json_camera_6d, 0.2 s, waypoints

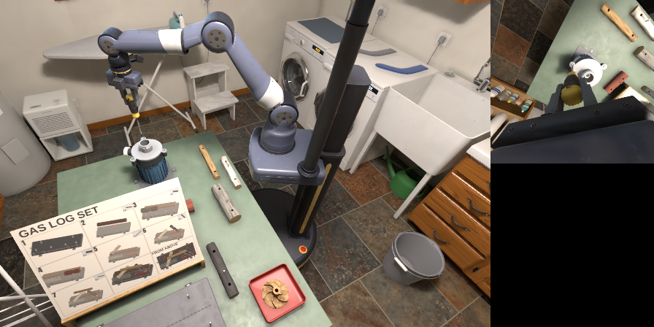R -430 -234 990, -4 68 73, 98 19 -12, 31. Base. Camera 1724, 5 -68 -74
{"arm": {"position": [-0.430, -0.234, 0.990], "rotation": [0.215, -0.709, 0.672, 0.976, 0.186, -0.116], "gripper": 0.031}, "base": [0.000, 0.000, 0.000]}

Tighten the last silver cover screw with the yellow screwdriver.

{"arm": {"position": [-0.434, -0.233, 0.990], "rotation": [-0.673, -0.563, 0.480, 0.739, -0.474, 0.479], "gripper": 0.022}, "base": [0.000, 0.000, -0.001]}
